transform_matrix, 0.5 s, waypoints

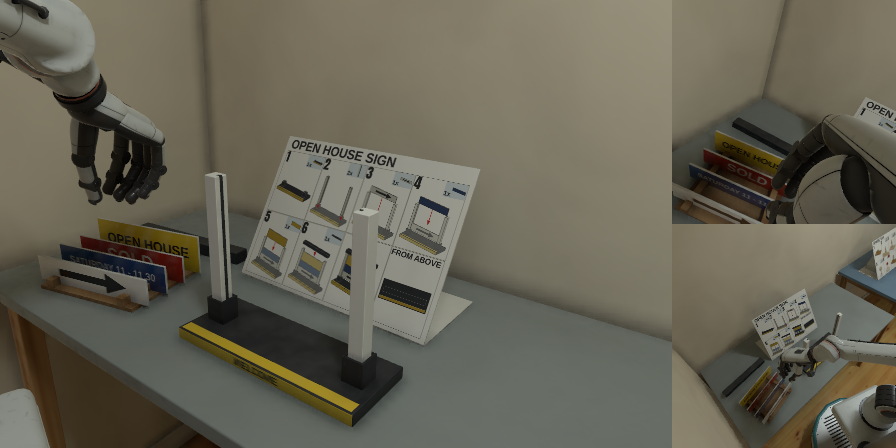R 346 363 220, -13 27 -95, 87 50 3, 14, tips 21 49 177, 30 84 178, 6 84 178, -18 85 172, -39 88 155. Base. Camera 161 -524 467, 56 76 -34, 81 -59 2
matrix: -0.486 0.865 -0.125 0.346 0.822 0.501 0.272 0.363 0.298 0.029 -0.954 0.220; gripper: 0.014; thumb: 0.021 0.049 0.177; index: 0.030 0.084 0.178; middle: 0.006 0.084 0.178; ring: -0.018 0.085 0.172; little: -0.039 0.088 0.155
base: 0.000 0.000 0.000

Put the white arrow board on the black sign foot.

matrix: -0.520 0.854 0.007 0.316 0.854 0.521 -0.007 0.438 -0.010 0.002 -1.000 0.083; ring: -0.018 0.086 0.172
